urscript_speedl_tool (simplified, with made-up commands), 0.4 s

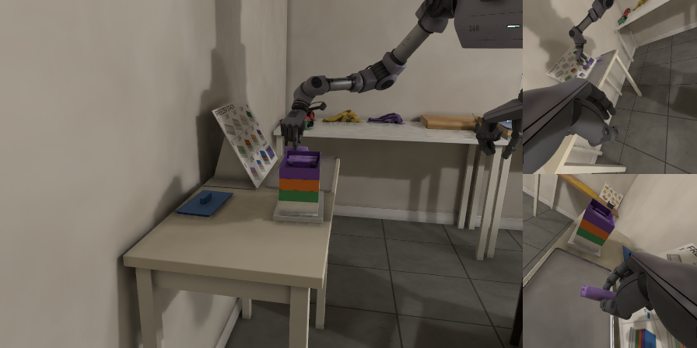R 128 342 1498, -2 99 -10, -48 -10 -87, 6, tips 14 31 124, 22 60 125, 5 44 66, -12 41 58, -27 39 53. L 578 234 981, -2 100 3, 52 4 -85, 21, tips 15 -29 124, 22 -65 125, 5 -65 125, -11 -40 66, -27 -37 60. Base. Camera 455, 0 29 96, 100 0 0

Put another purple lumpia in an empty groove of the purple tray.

right: speedl(in_tool([0.119, 0.251, -0.061, -0.09, 0.03, -0.01]), a=5)
right: rq_move(255)
right: set_thumb([0.000, 0.000, 0.000])
right: set_index([0.000, 0.000, 0.000])
right: set_middle([0.000, 0.003, -0.004])
right: set_ring([0.000, 0.003, -0.003])
right: set_little([0.000, 0.002, -0.003])
left: speedl(in_tool([0.000, 0.000, 0.000, 0.00, 0.00, 0.00]), a=5)
left: rq_move(199)
left: set_thumb([0.000, 0.000, 0.000])
left: set_index([0.000, 0.000, 0.000])
left: set_middle([0.000, 0.000, 0.000])
left: set_ring([0.000, 0.000, 0.000])
left: set_little([0.000, 0.000, 0.000])
set_base([0.000, 0.000, 0.000])
